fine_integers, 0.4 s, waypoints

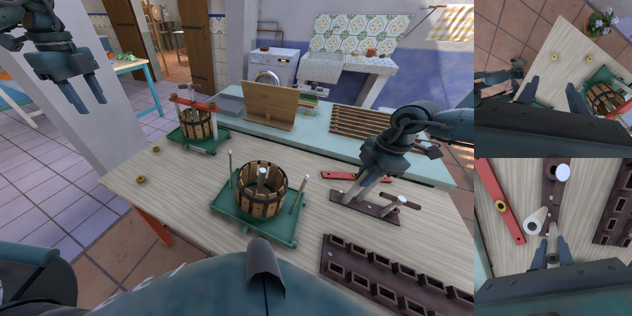R 465 -333 132, -1 -1 -100, -100 0 1, 20. L 468 443 327, -2 1 -100, 100 0 -2, 53. Base. Head 7 43. Camera 112 10 509, 73 9 -68, 12 -99 0
46491,-33312,13191,22182,-22126,-9,1953,46754,44335,32703,-22101,-22053,118,5313,0,0,0,1232,7495

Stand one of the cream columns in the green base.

46468,-32441,17134,22181,-22128,-5,17,46767,44314,32711,-22101,-22053,118,5312,12,16,0,1237,7495
